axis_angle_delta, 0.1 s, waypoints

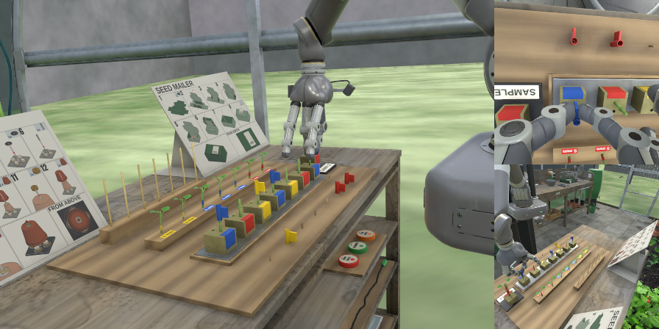R 590 -307 103, -2 12 -99, -17 98 13, 0, tips 0 -12 175, 30 95 176, 0 9 178, -30 96 176. Camera -17 679 381, 62 -74 -26, -78 -62 -8

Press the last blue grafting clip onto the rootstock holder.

position: 0.1 0.0 0.2; rotation: -0.43 -0.83 -0.34 0.1; thumb: 0.0 -0.2 0.0; index: 0.0 0.0 -0.1; middle: 0.0 0.2 0.0; ring: 0.0 0.0 0.0
